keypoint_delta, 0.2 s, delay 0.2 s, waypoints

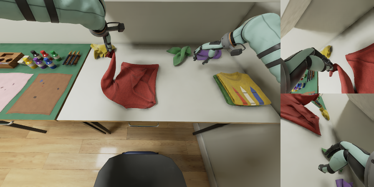R 316 328 413, 0 100 0, -72 0 69, 33, tips 13 16 104, 17 62 106, 3 62 105. L -150 270 426, 0 100 0, 26 0 -97, 0, tips 14 -34 106, 18 -43 106, 4 -34 101. Base. Head 0 41. Camera 1221, 0 85 53, 100 0 0

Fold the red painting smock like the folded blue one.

R499500500504500497497500502t500500500i500500500m500502499 L549493498501501494501501503t505455470i496530481m501507495 B501500500 E500500
